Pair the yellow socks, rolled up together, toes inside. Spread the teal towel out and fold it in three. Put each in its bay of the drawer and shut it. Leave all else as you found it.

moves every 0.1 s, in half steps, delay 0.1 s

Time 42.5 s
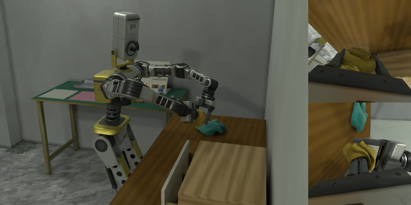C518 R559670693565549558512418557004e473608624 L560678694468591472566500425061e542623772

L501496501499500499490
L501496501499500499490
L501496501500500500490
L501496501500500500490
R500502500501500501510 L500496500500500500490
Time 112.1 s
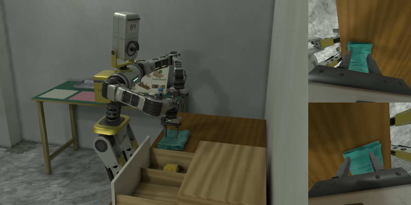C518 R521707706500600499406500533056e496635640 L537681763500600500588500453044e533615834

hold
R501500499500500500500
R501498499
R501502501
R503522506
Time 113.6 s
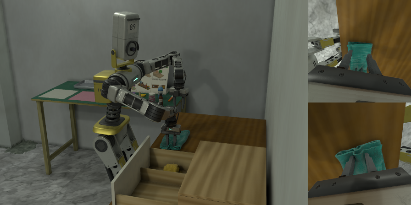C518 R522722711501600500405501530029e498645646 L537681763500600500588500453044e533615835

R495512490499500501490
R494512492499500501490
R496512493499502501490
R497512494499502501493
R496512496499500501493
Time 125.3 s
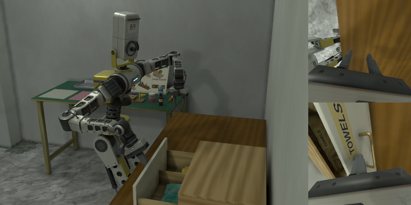C518 R496690590555582483422557525000e402644626 L537681763500600500588500453044e533614835

R595498466e592412438
R594498468e596424451
R586498473
R570500478
R549500486
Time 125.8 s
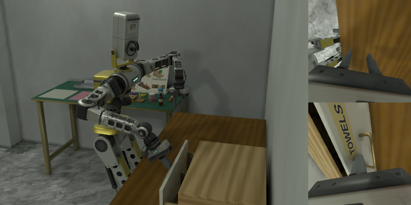C518 R520690582555582483422557525000e426626615 L537681763500600500588500453044e533615834

R534500491e535494495 Le501500499
R525500494
R522500494
R521498492
R518500492
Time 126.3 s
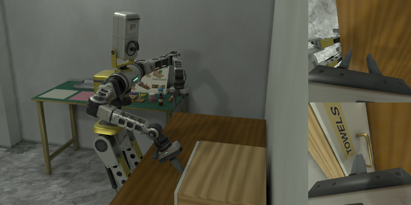C518 R528690580555582483422557525000e434624614 L537681763500600500588500453044e534615834

R511500497
hold
hold
hold
R485490508
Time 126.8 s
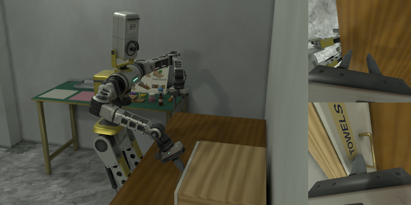C518 R530690579555582483422557525000e436624614 L537681763500600500588500453044e534615834

R467480518
R450472524
R446470528501502501510
R449464537506510503500
R455456545511520505518
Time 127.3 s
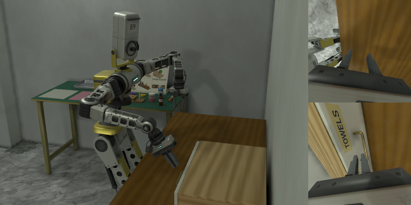C518 R519684585554582483422557527010e423627615 L537681763500600500588500453044e533615835

R463450551520530508500
R473448555524538509518
R479446557526542511500
R482446557527544509516
R483448556527542509500
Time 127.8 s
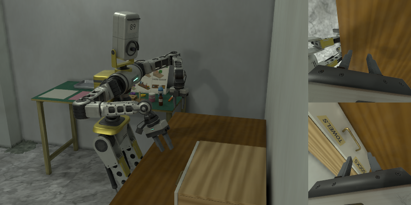C518 R511670599543589483432544560060e416629618 L537681763500600500588500453044e534615834

R483452553526538511508
R487462543521530509500
R491474530514522505500
R496488516
R500496506
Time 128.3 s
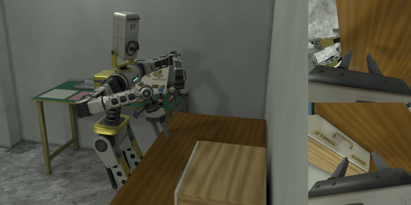C518 R507660610533594489451527583070e419626617 L537681763500600500588500453044e534615834

R500500500501500501500
hold
hold
R500500500
hold
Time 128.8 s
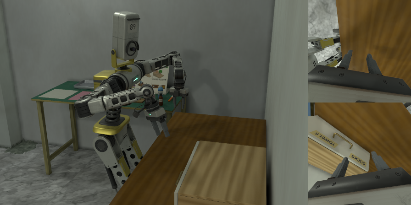C518 R507660610532594490451526583070e419626616 L537681763500600500588500453044e534615834

hold
hold
hold
hold
hold
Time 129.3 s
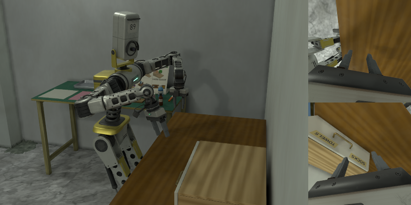C518 R507660610532594490451526583070e419626616 L537681763500600500588500453044e534615834

done
